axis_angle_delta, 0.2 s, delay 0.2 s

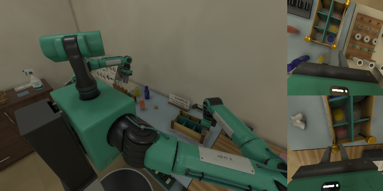R 521 -324 126, 0 1 -100, 100 10 0, 29. L 560 469 184, -31 -3 -95, -9 100 0, 24. Base. Camera -91 -458 772, 57 60 -56, 70 -71 -6

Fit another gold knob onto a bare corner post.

right position: 0.0 -0.1 -1.6; gripper: 1.9
left position: 0.0 0.0 0.0
base: 0.0 0.0 0.0
